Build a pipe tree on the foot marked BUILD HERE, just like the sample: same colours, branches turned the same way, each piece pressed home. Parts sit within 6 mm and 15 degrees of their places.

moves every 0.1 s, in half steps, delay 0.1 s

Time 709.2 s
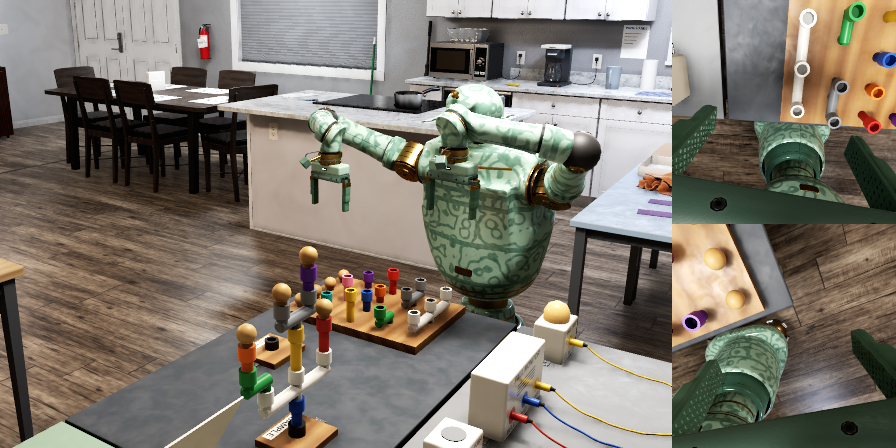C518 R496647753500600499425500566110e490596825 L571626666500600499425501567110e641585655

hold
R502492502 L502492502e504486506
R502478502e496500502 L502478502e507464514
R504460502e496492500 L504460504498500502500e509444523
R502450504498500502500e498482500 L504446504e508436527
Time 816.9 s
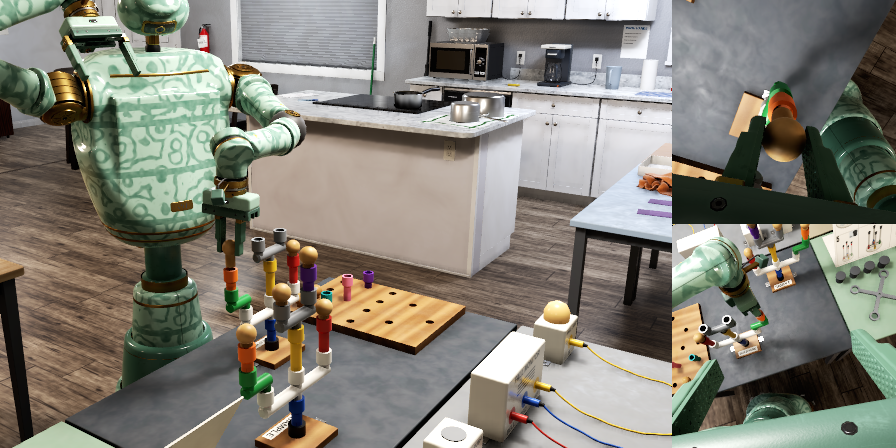C518 R388540620549578460436500423110e308527602 L448630604496600500408496539032e472577673

L500512502
hold
L500502500
hold
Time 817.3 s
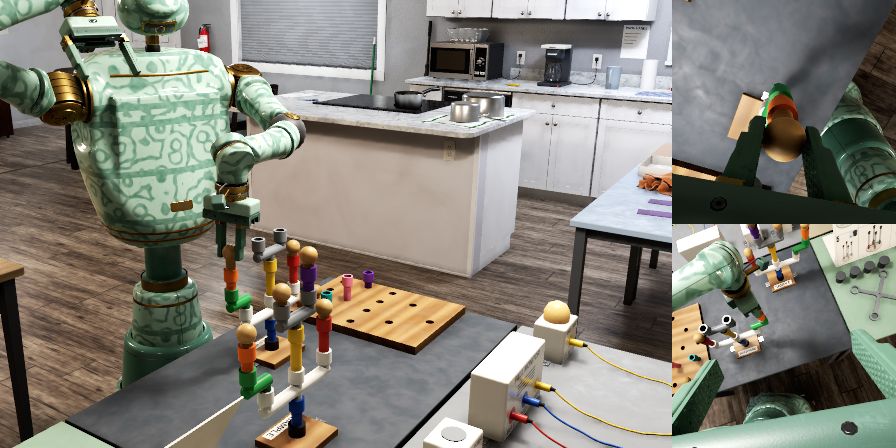C518 R388540620549578460436500423110e308527602 L448633604496600500408496539032e472578673

hold
L500510502
L500520502
L500530502
L502538502502500500500
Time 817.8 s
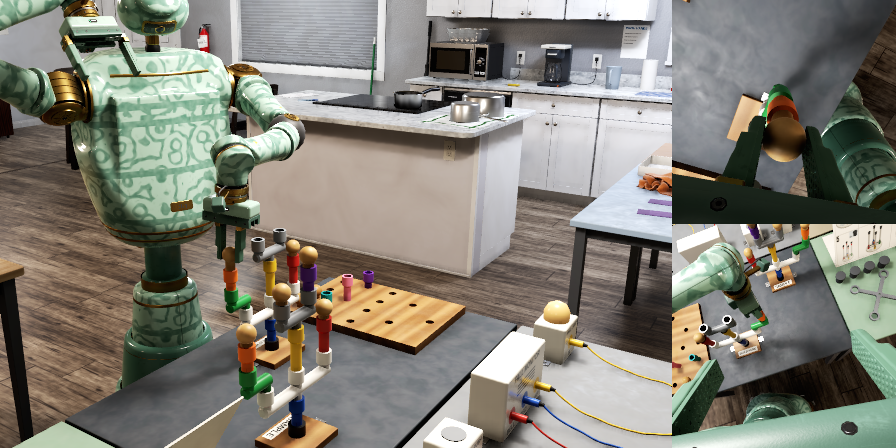C518 R387540620549578460436500423110e308527602 L448634604495600500408496539032e471579673

L502536500
L504538504
L504536504
hold
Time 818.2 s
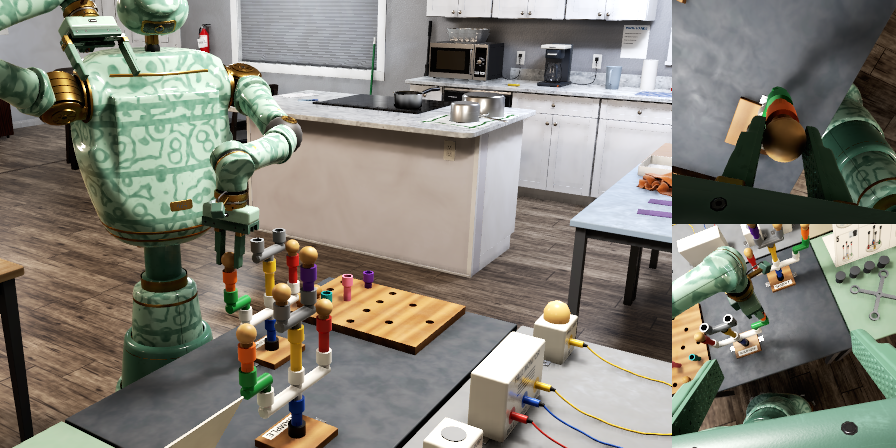C518 R387540621549578460436500423110e308527602 L447637603495600499408496539032e470581673

L506512504
L506500504
L504496502
L502494502
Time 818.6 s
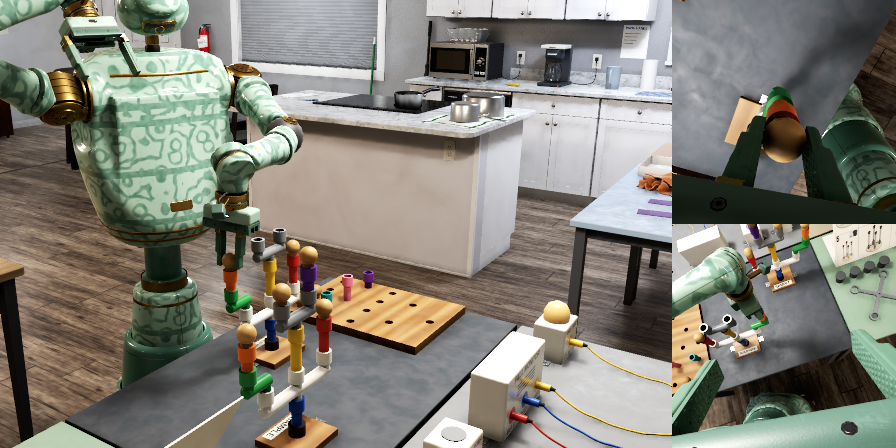C518 R387540620549578460436500423110e308527602 L448637604495600500408495539032e470581673

L502492500
hold
L500494500
hold
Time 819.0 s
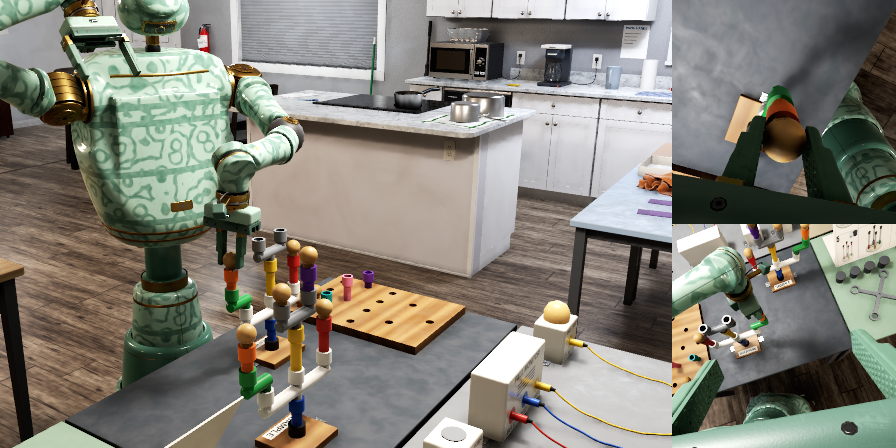C518 R388540620549578460436500423110e308527602 L448637604495600501408495539032e471581673

hold
L500498502500500500500
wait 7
L500498500500500500522
hold
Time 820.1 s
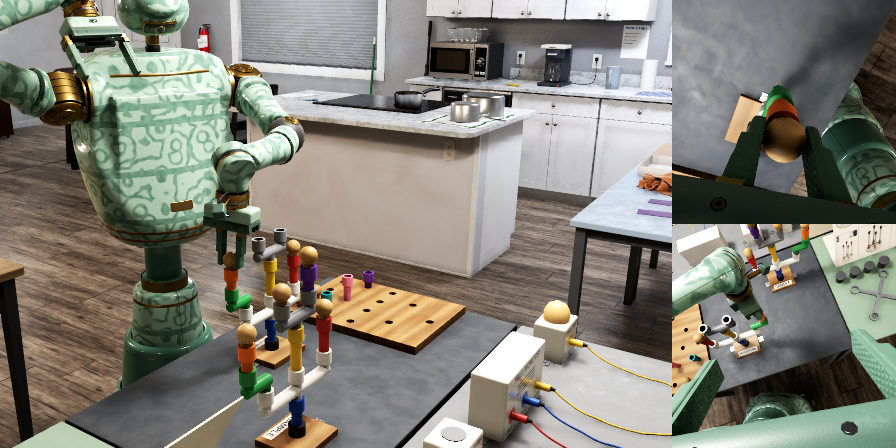C518 R388540620549578460436500423110e308527602 L448637604495600501408495539032e471581673

L500500502
hold
L500500502
L502478502
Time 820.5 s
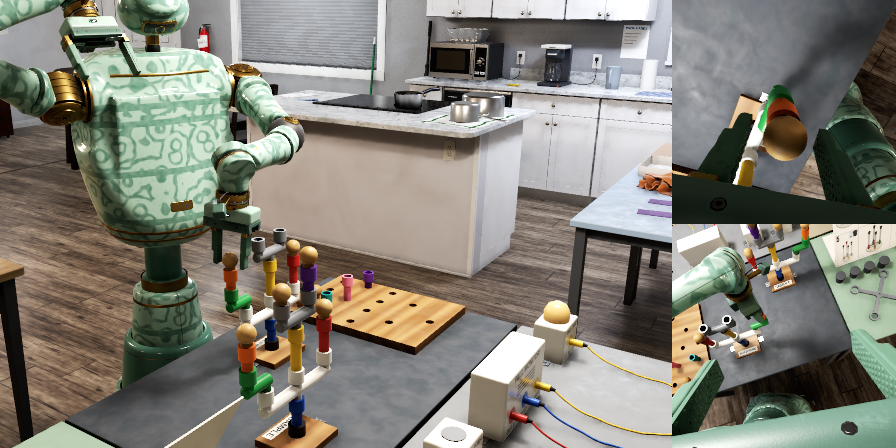C518 R388540620549578460436500423110e308527602 L448637604495600501408495539054e471581673

L504446504
L517430523
L537436554500500498500
L553456582
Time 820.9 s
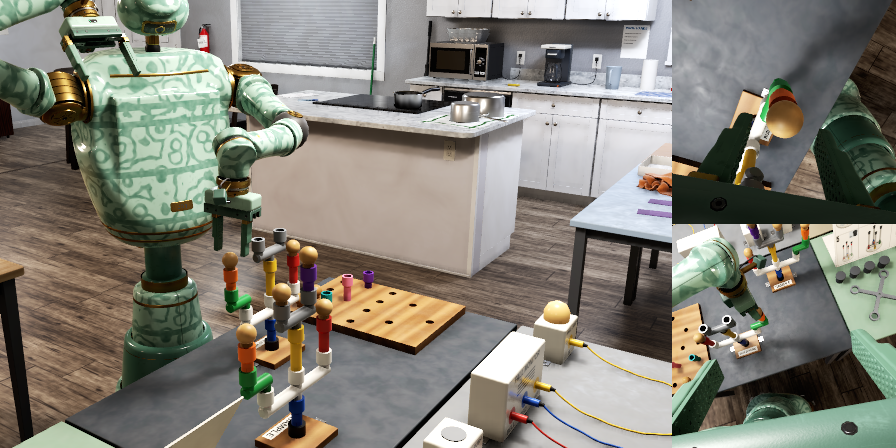C518 R387540620549578460436500423110e308527602 L449628606495600500408495539054e475577674

L560478594
L562496598
L562506598502500500500
L562514598
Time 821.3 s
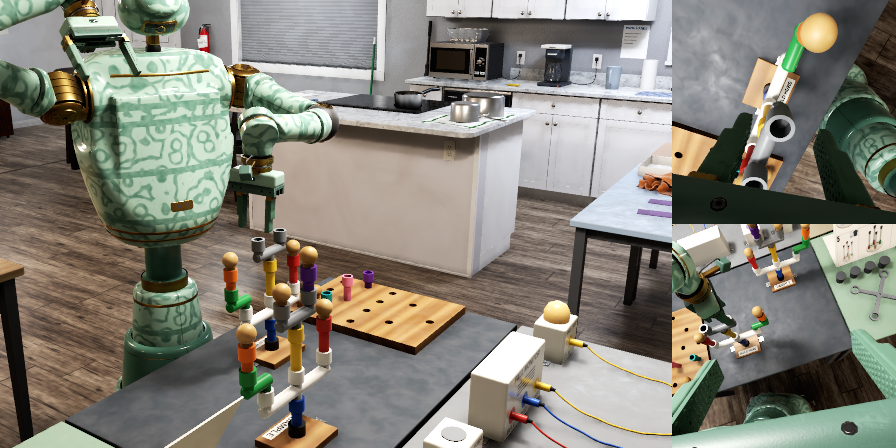C518 R388540620549578460436500423110e308527602 L461622624496600500408496539054e493574689

L562518598502500498500
L562524598
L562528598e539520605
L560532596
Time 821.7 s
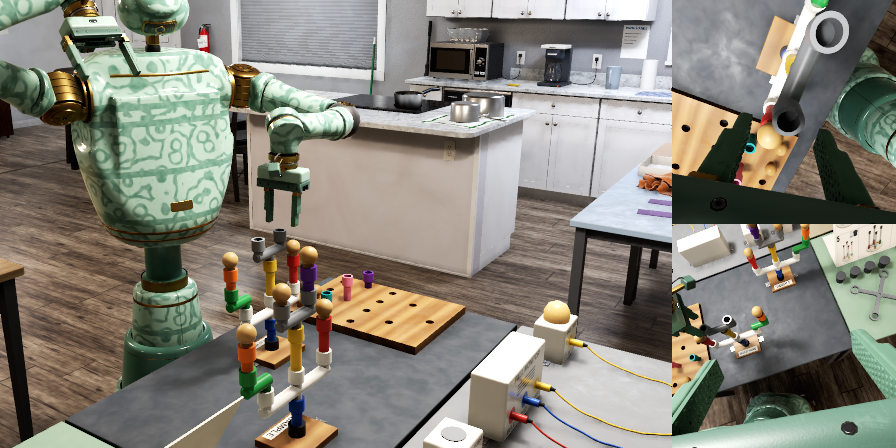C518 R388540620549578460436500423110e308527602 L473626644497600500408497539054e506576709

L560534596500500498500
L560534594
L558536594
L558540592
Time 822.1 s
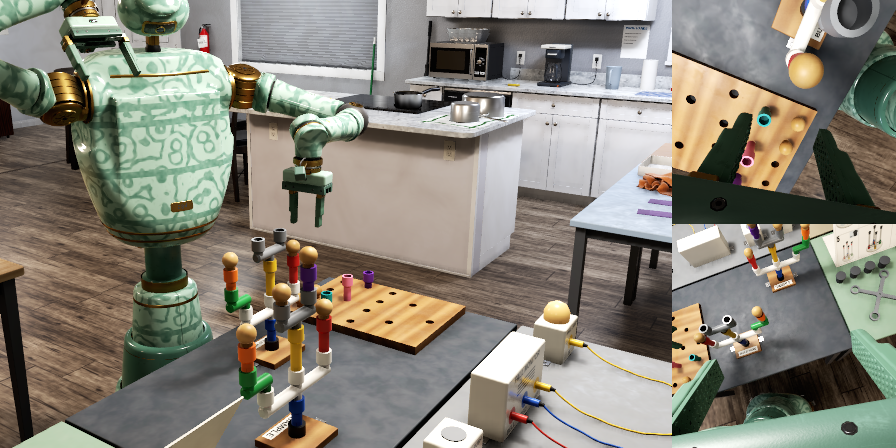C518 R388540620549578460436500423110e308527602 L486633664497600499408498539054e511579732

L558542592502500498500
L556544592
L554546590
L556548588
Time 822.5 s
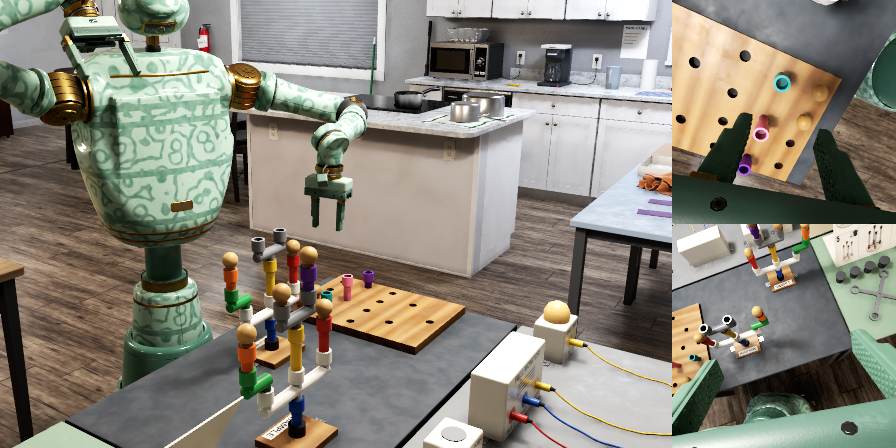C518 R388540620549578460436500423110e308527602 L498641683498600500408498539054e510579754

L556550588500500498500
L555554586
L553556584
L551560581500498498500
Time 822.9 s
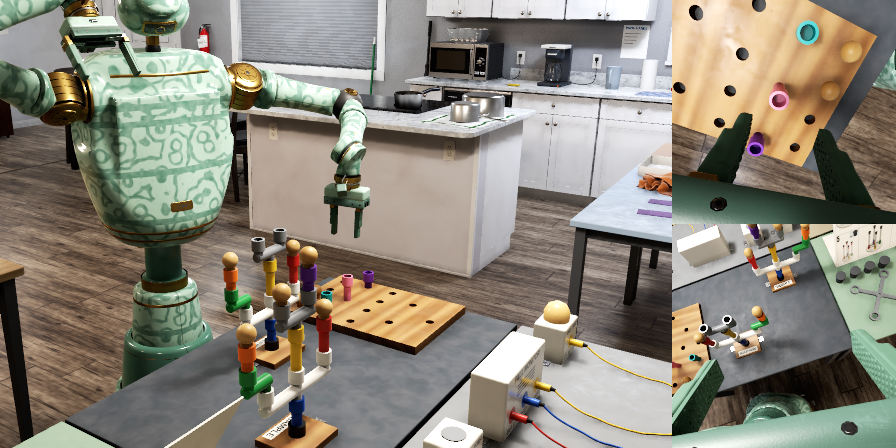C518 R388540620549578460436500423110e308527602 L509652701498600500408498539054e506574769

L549564579
L545572575500500498500
L542580569
L533580552500500498500
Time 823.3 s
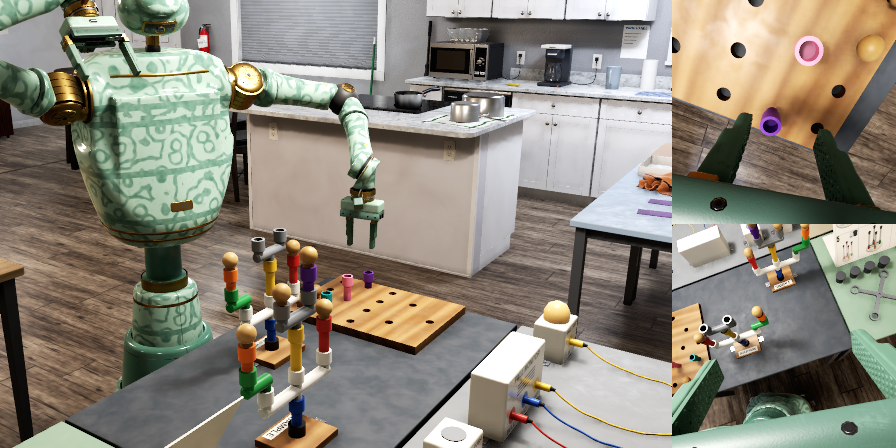C518 R388540620549578460436500423110e308527602 L519666718499600500408499539054e504572776

L520572531
L507548514
L502520504
hold
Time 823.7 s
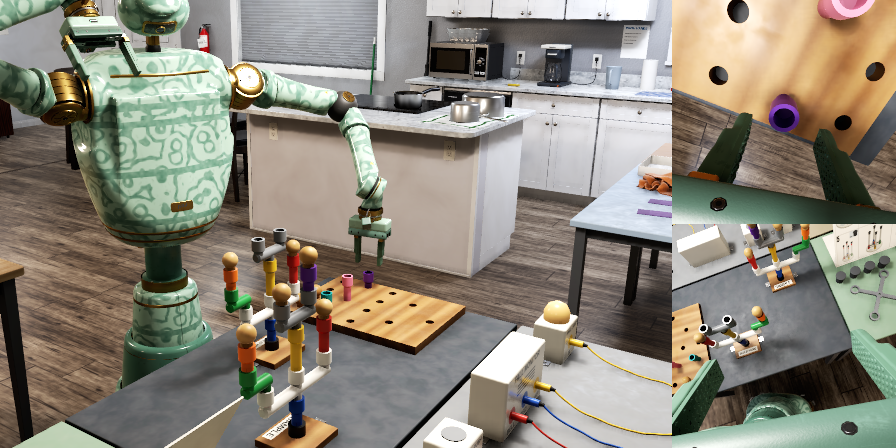C518 R388540620549578460436500423110e308527602 L524680725499600500408499539054e503577774

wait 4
L500500498
hold
hold
L500502500
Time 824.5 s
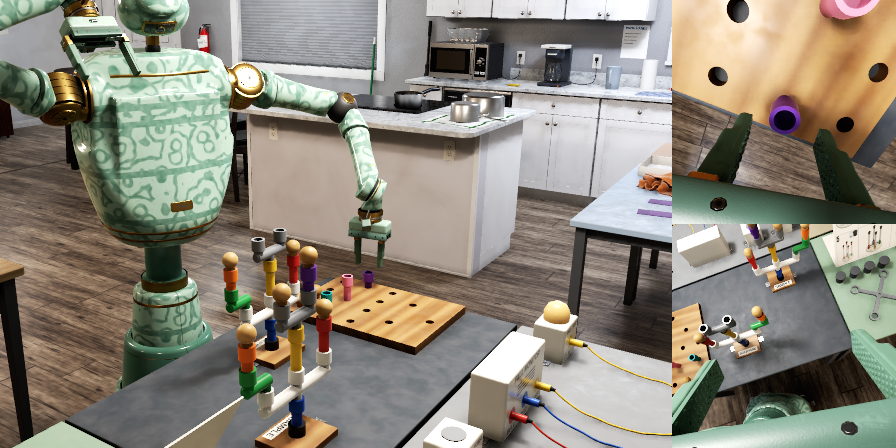C518 R388540620549578460436500423110e308527602 L524681725500600500408500539054e503577774

L498526502
L498550504
L498562502
L498556502
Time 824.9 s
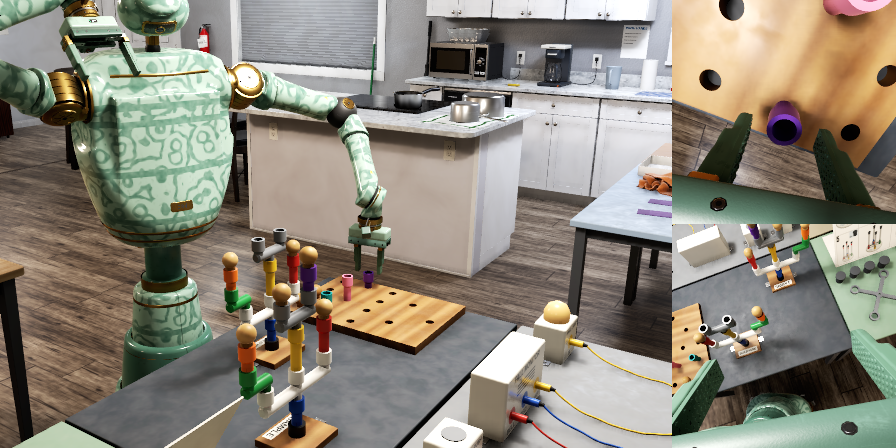C518 R388540620549578460436500423110e308527602 L524688726499600500408499539054e503581772

L498534500
L498512502
hold
L500498500500500500460
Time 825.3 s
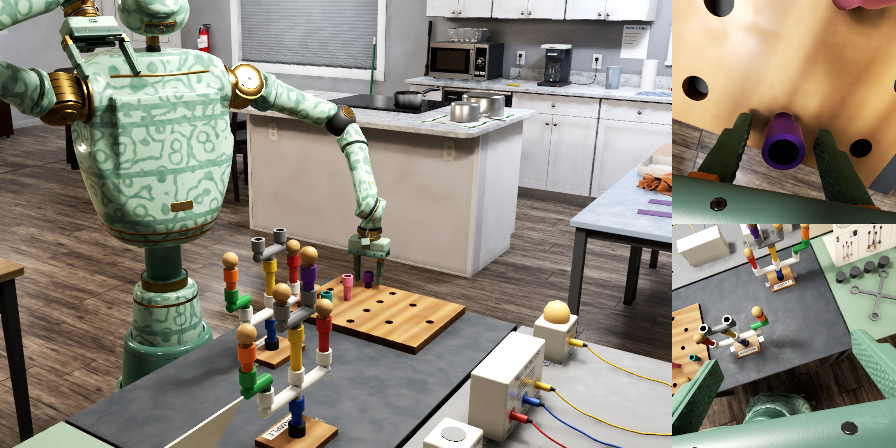C518 R388540620549578460436500423110e308527602 L524694726500600500408499539054e503586770

L500498500500500500460
L500500500500500500464
hold
L500494500
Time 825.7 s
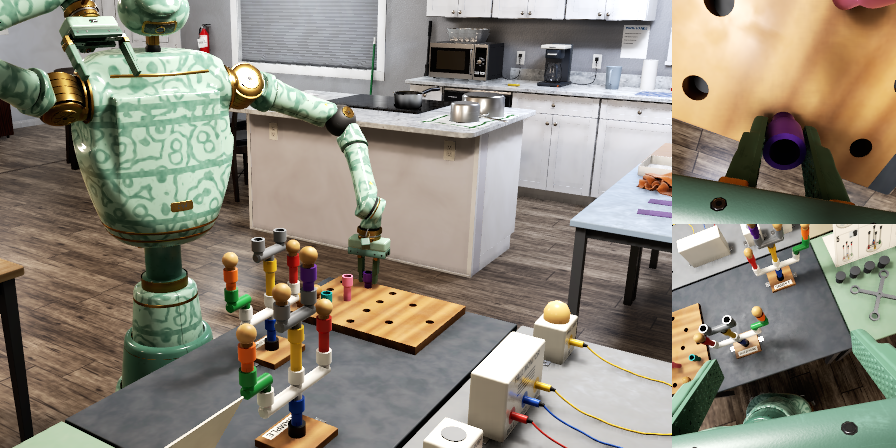C518 R388540620549578460436500423110e308527602 L524694726500600500408499539029e503586770

L500468500
L498438496
L487414481
L476404462
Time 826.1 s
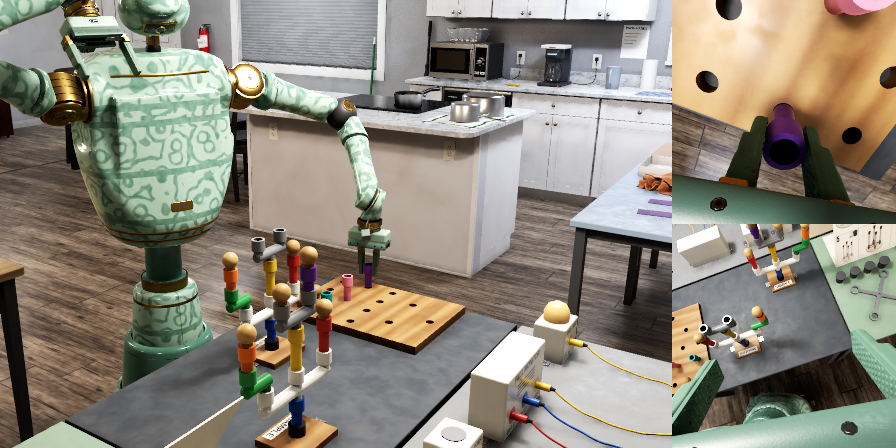C518 R388540620548578460436500423110e308527602 L524686725500600500408500539029e503582772

L467406446
L460412437
L456416431
L455422427
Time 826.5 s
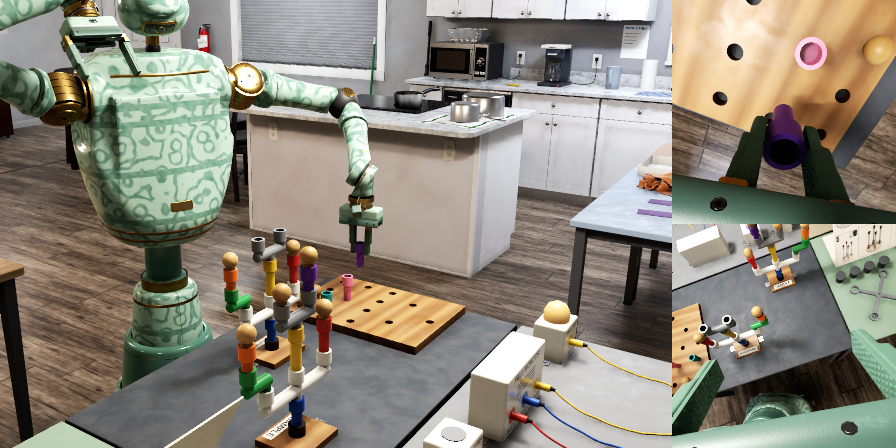C518 R388540620548578460436500423110e308527602 L517666714500600500408500539029e504574774

L453424423
L451428423
L451430423e517510449
L449432423
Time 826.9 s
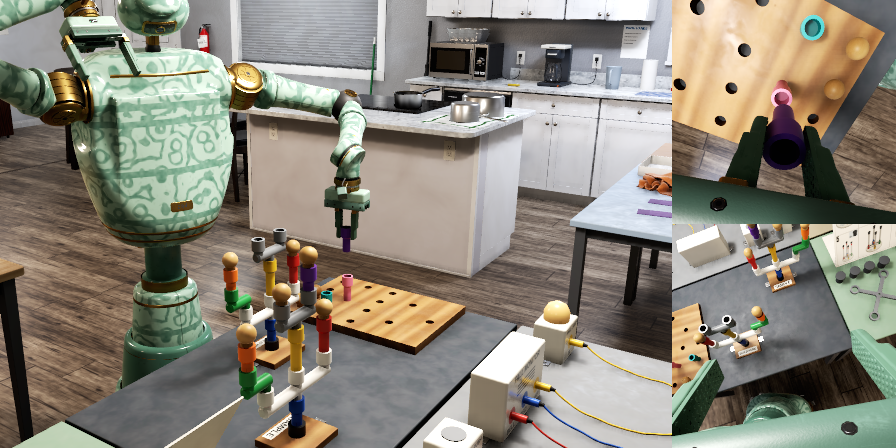C518 R388540620548578460436500423110e308527602 L507651698500600500408500538029e506576769

L449432421
L449434419
L449436419
L447438418
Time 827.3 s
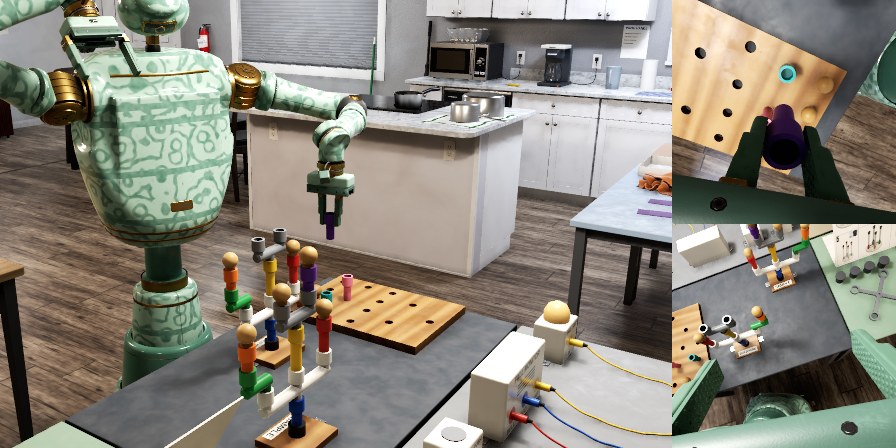C518 R388540620548578460436500423110e308527602 L497637682500600500408500538029e510578754

L445440418
L445442416
L445444414
L445446414
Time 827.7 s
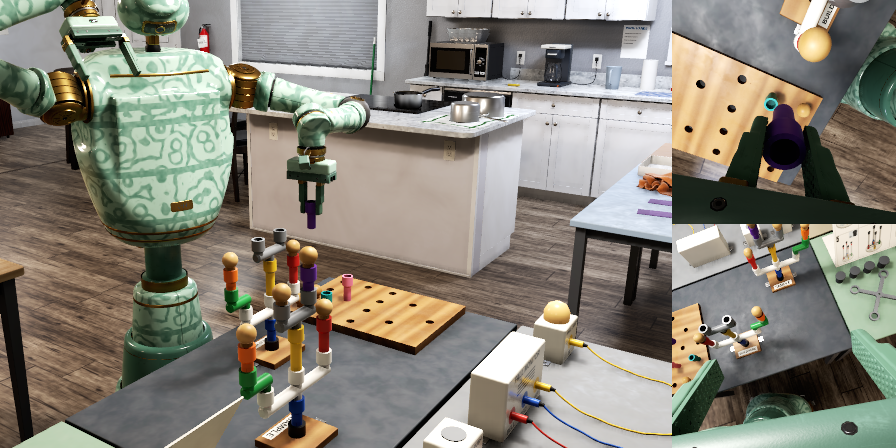C518 R388540620548578460436500423110e308527602 L486625664500600500408500538029e512576734

L443452414
L443460416
L453480429
L465500446
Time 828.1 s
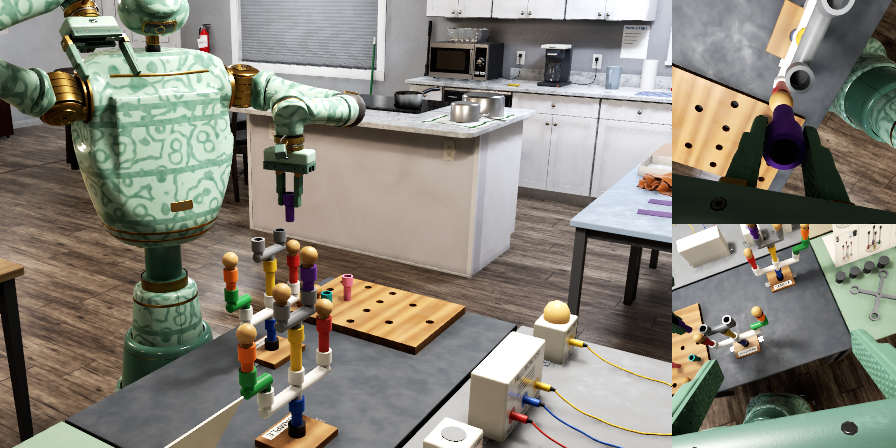C518 R388540620548578460436500423110e308527602 L474615646500600501408500538029e508570712

L482508471
L495504492
hold
hold
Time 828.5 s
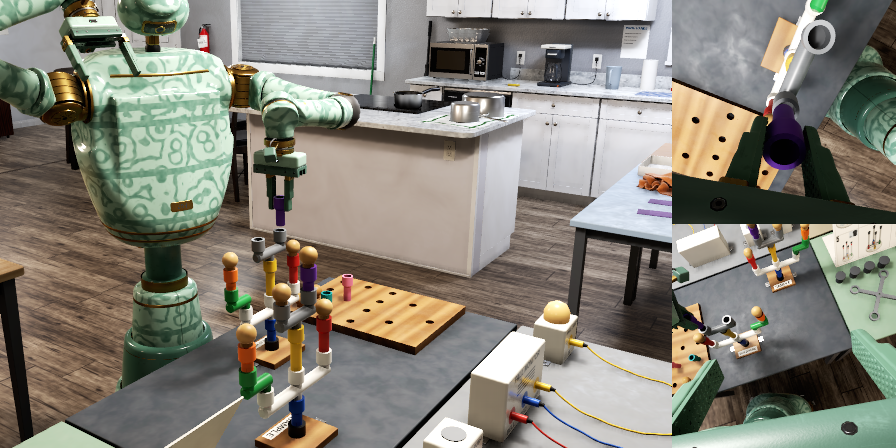C518 R388540620548578460436500423110e308527602 L471616641500600500408500538029e504570704

hold
hold
L498506502
L496512506
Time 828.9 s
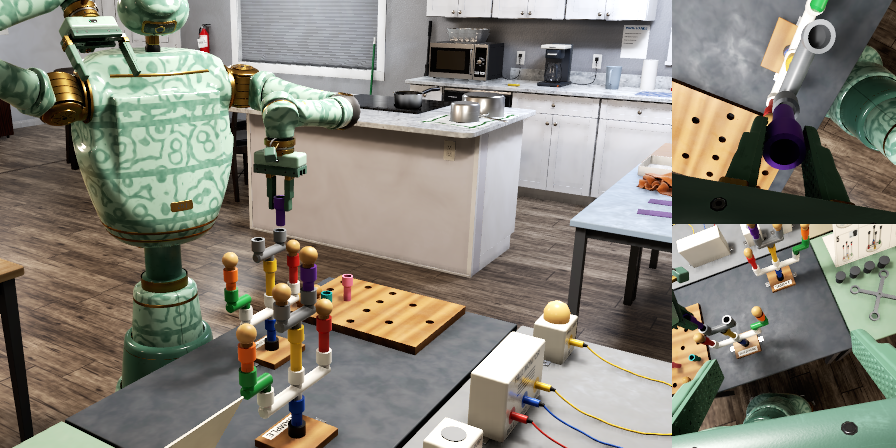C518 R388540620549578460436500423110e308527602 L471616641500600500408500538029e504570704

L496516504
L498516502
L498514500
L500512500
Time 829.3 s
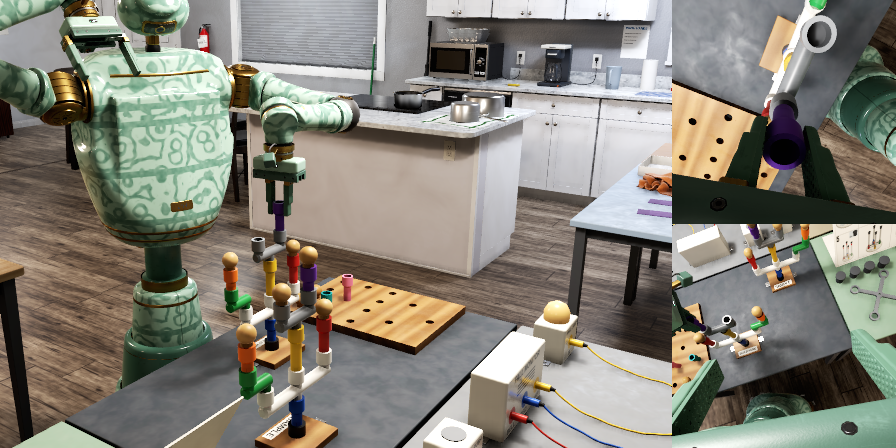C518 R388540620549578460436500423110e308527602 L470620641500600500408500538029e504572704

L500508502
hold
hold
hold
L500510500e496516500
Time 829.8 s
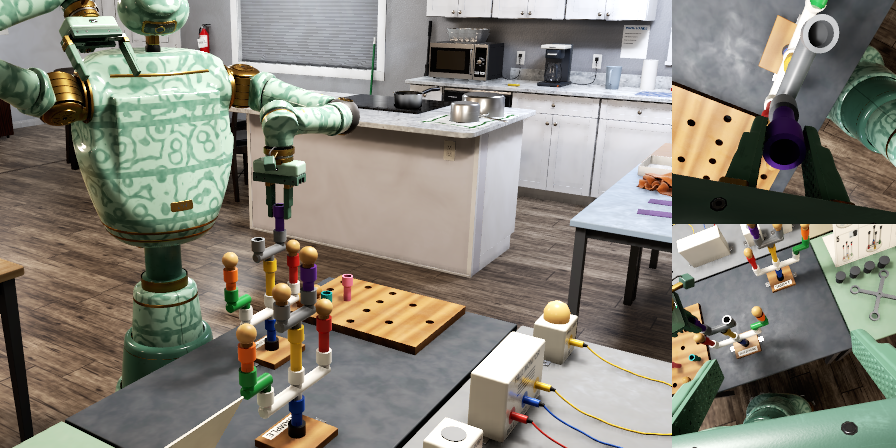C518 R388540620549578460436500423110e308527602 L470621641500600500408500538029e504573705

L500520500
L500526500
L500524500
L500522500
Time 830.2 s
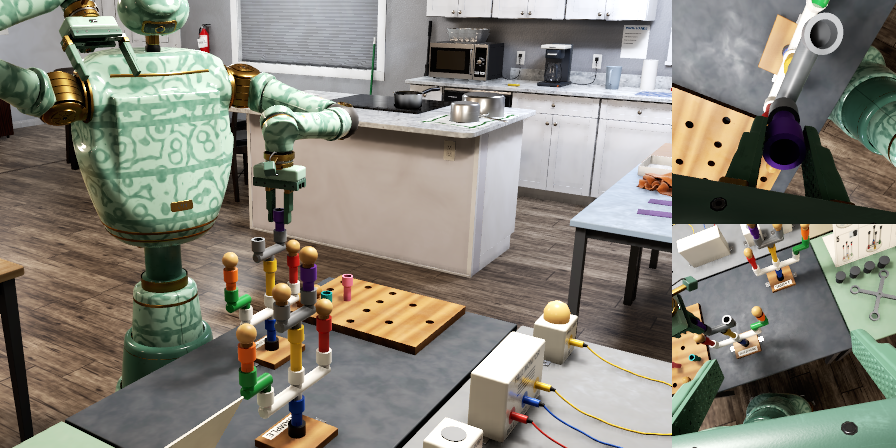C518 R388540620549578460436500423110e308527602 L470625641500600500408500538029e503576705

L498528502
L498528500
hold
L500516500
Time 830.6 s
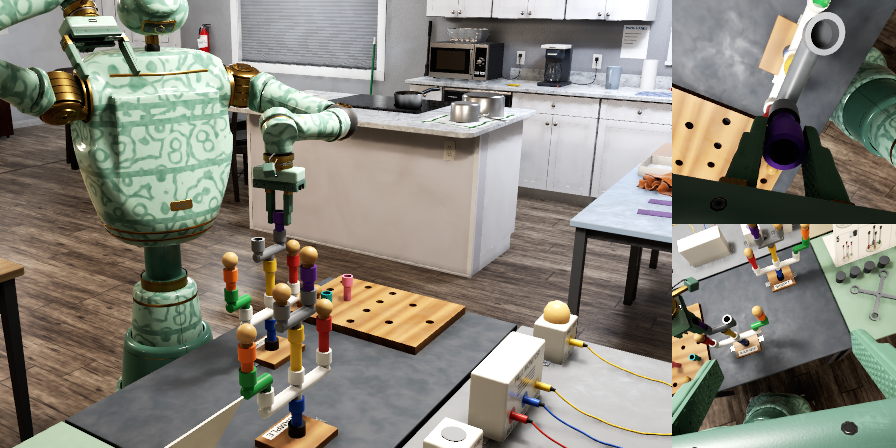C518 R387540621549578460436500423110e308527602 L470625642501600499408501538029e503577705

L500506500
L500502500
L500498500
hold
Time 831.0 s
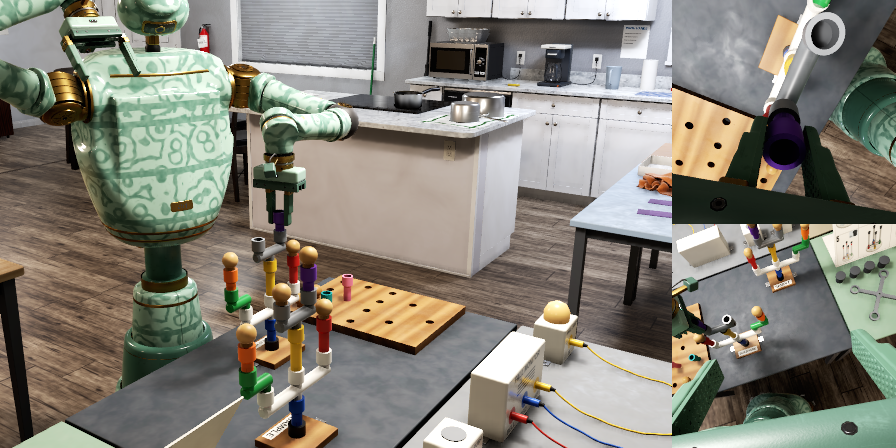C518 R388540620549578460436500423110e308527602 L470625641500600500408500538029e504576705

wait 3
L498498502500502502525
hold
hold
L498498500
hold
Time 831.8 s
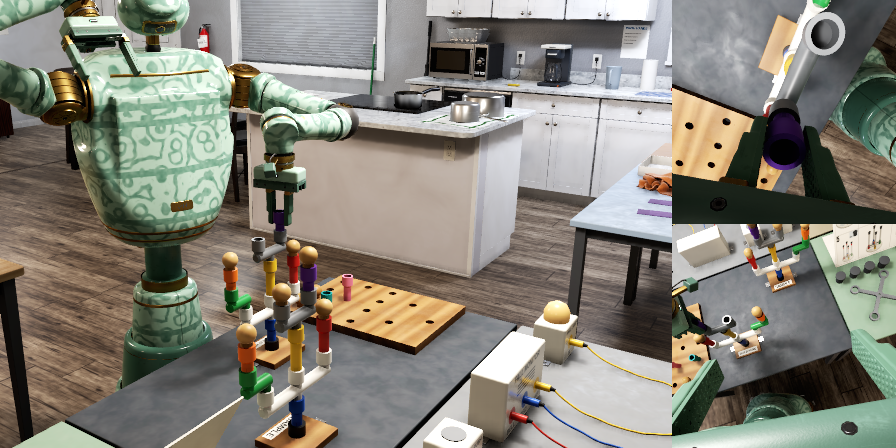C518 R388540620549578460436500423110e308527602 L471625641500600500408500539029e504576705

hold
hold
hold
L502492504
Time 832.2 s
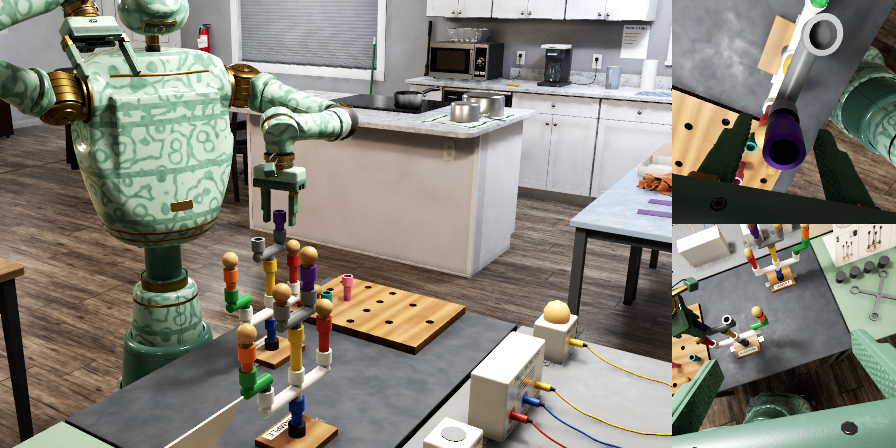C518 R388540620549578460436500423110e308527602 L470625641500600500408500539054e504576705

L503480510
L508490529
L514522557
L521552580
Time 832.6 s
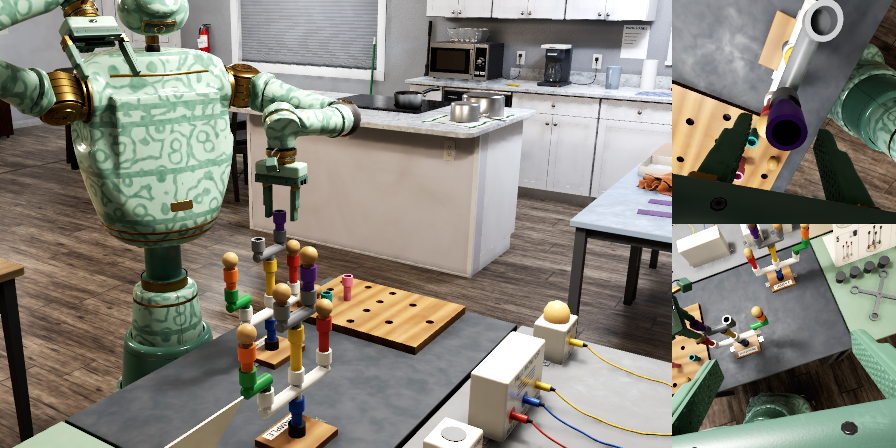C518 R387540620549578460436500423110e308527602 L472625647500600500408500539054e506576711

L524566588
L526570590
L524570588
L522572586502498498500e500534594
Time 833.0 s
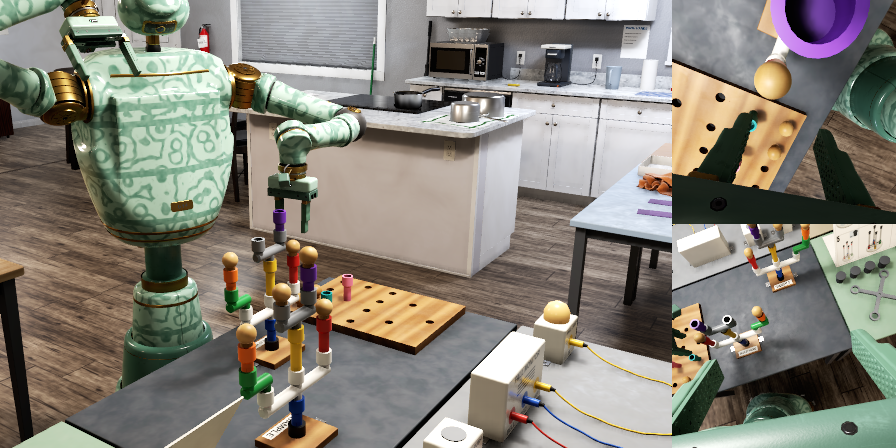C518 R388540620549578460436500423110e308527602 L477637663499600500408500539054e509582725

L522574586
L524574586
L525576584
L523578582
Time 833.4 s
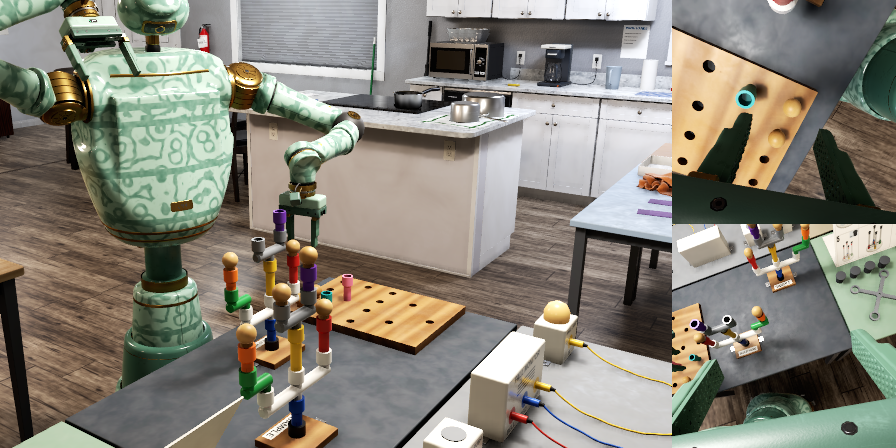C518 R388540620549578460436500423110e308527602 L481653681500600500408500538054e508587745

L521580580
L521580576
L519584573
L516582561
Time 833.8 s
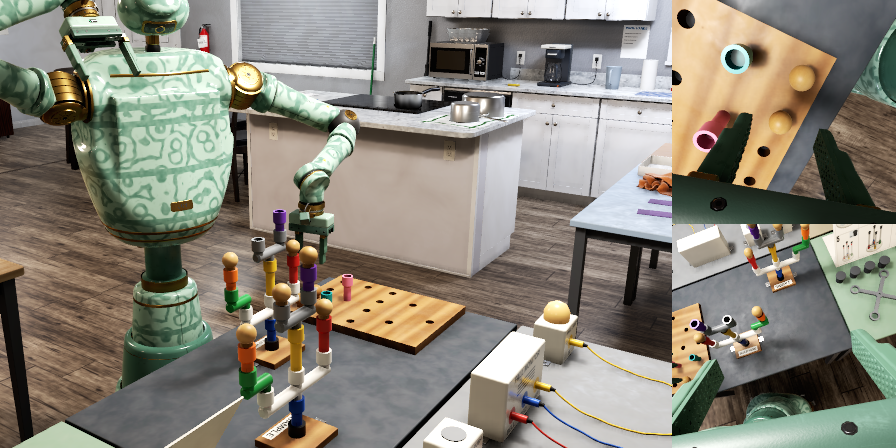C518 R388540620549578460436500423110e308527602 L486670697500600501408500539054e505588760

L511572543
L506550524
L503522510
hold
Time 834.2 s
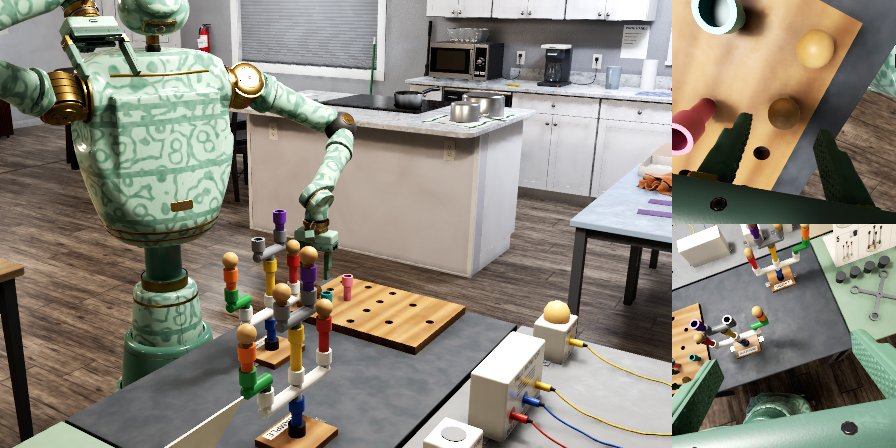C518 R388540620549578460436500423110e308527602 L488683705500600501408499539054e503590765

hold
hold
L498524502
L498550504
L498562504
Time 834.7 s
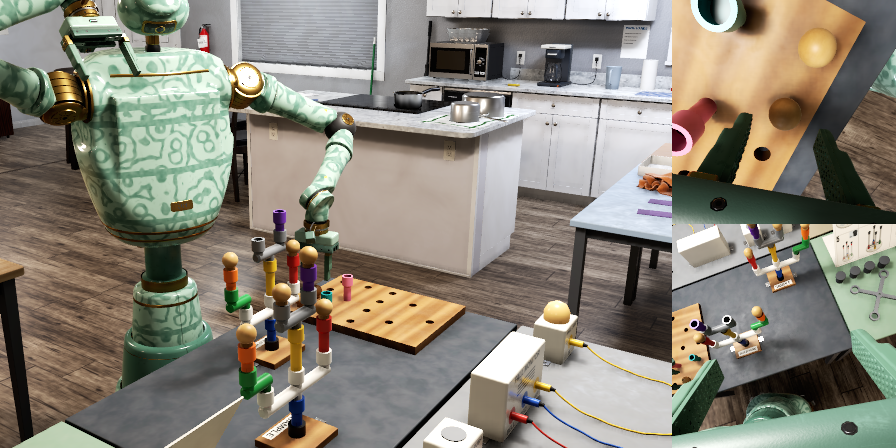C518 R388540620549578460436500423110e308527602 L488685705500600501408500539054e502591764

L500554502
L498534500
hold
hold
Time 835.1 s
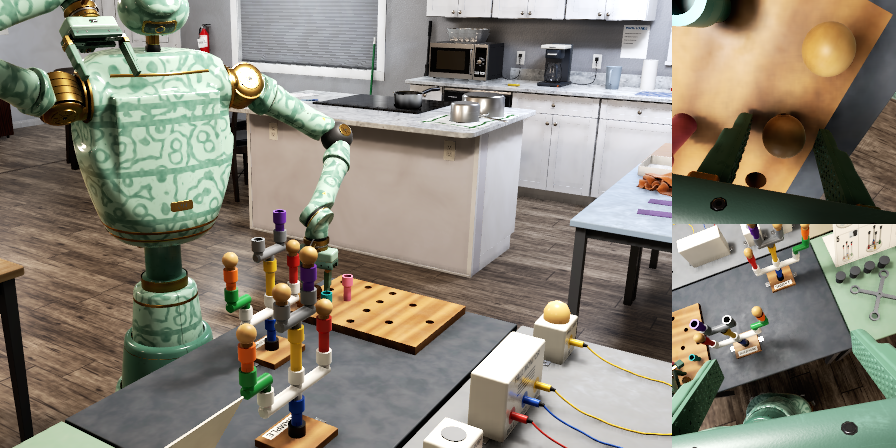C518 R388540620549578460436500423110e308527602 L488696706500600501408499539054e500597762

L500498502498500500460
L500498500498500500460
L500500500500500500460
L500500500500500500490
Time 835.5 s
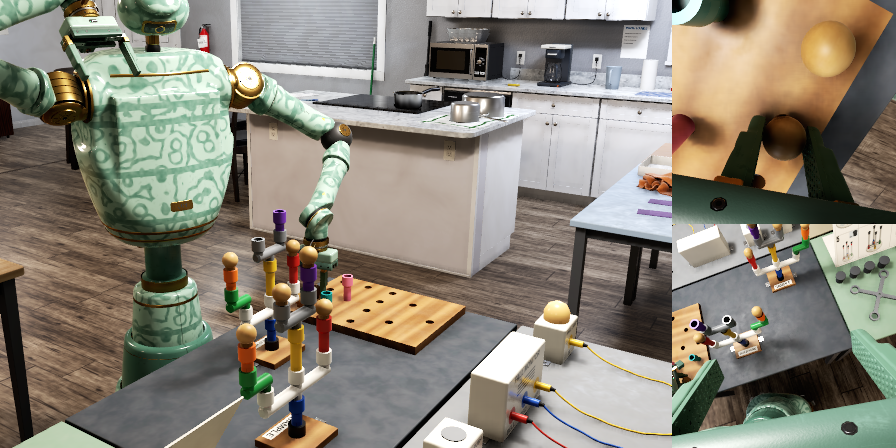C518 R388540620549578460436500423110e308527602 L488696706500600500408500539032e500597762

L500494500500500500490
L500466500500500500490
L500434498
L500406496
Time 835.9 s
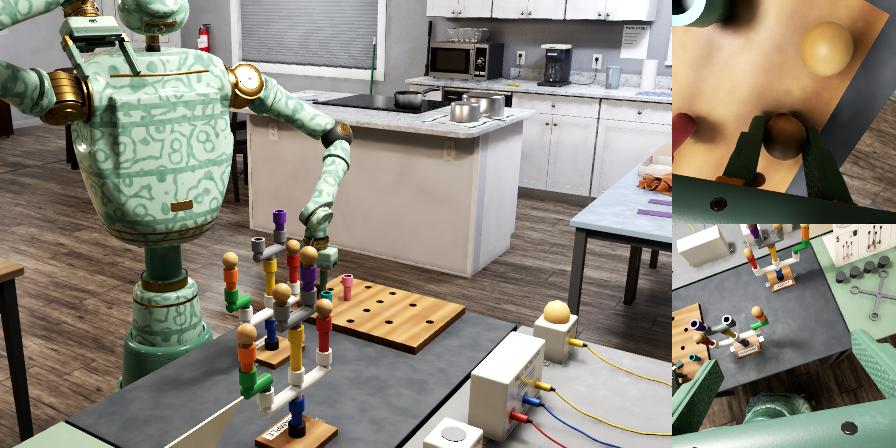C518 R388540620549578460436500423110e308527602 L488693706500600500408500539032e500596763

L499390492
L495384486
L493384480
L492386473
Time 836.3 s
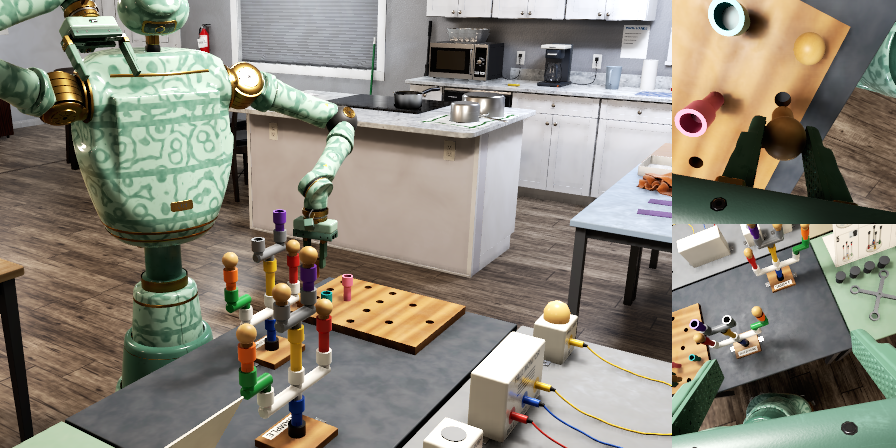C518 R388540620549578460436500423110e308527602 L487672704500600500408500538032e504585767

L488386465
L485390457
L481394449
L480398441
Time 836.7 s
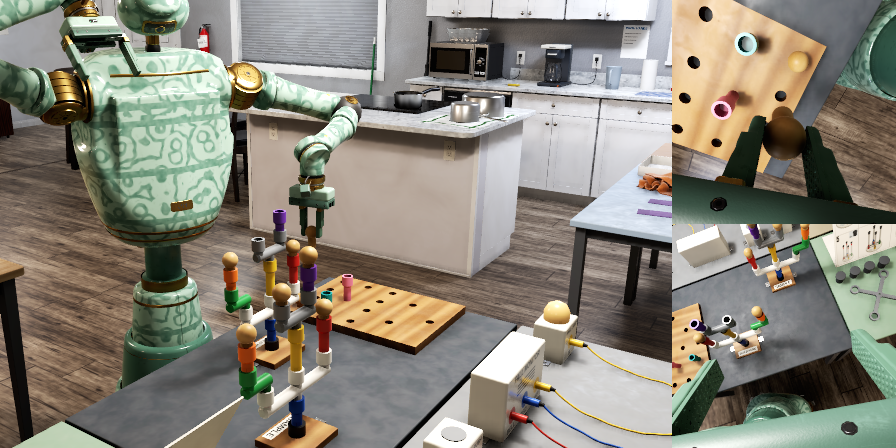C518 R388540620549578460436500423110e308527602 L485648697500600500408500538032e507579765

L478402434
L475408428
L471412422
L469420416
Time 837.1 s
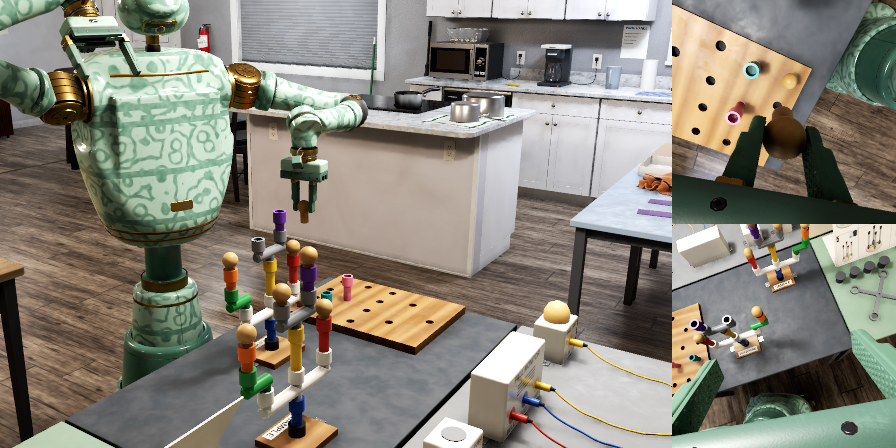C518 R388540620548578460436500423110e308527602 L481628684500600500408500538032e511577750

L470426412500502500500
L466436408
L464442401
L463454397
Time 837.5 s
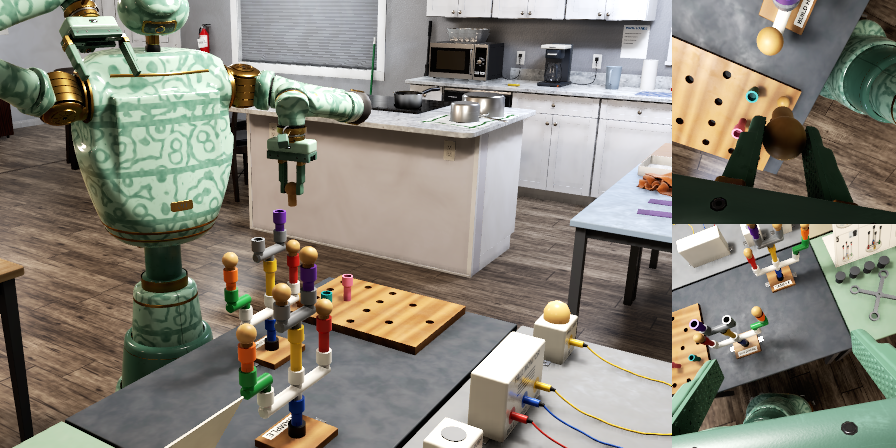C518 R388540620548578460436500423110e308527602 L474613666500600501408500539032e512570726

L463464395
L461480393
L461496393498500502500
L465522397e443526414
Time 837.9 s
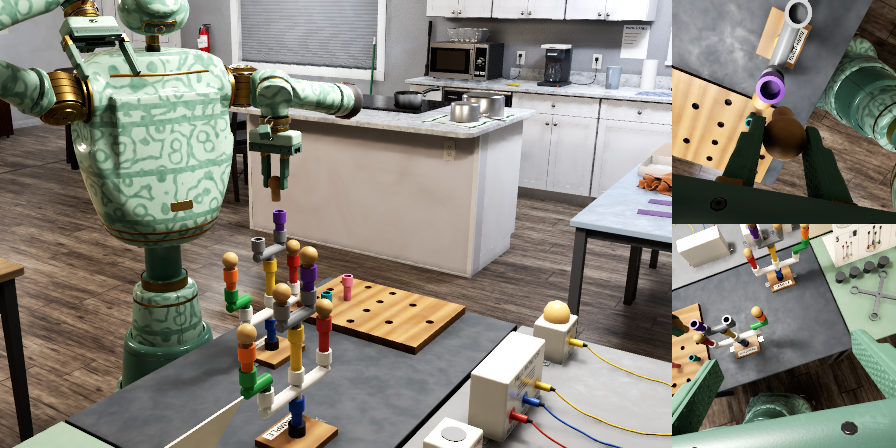C518 R388540620548578460436500423110e308527602 L467605644500600501408500539032e505563703

L468546408e443544428
L478564438e455552453
L490564467e473550480
L497542490e488536495
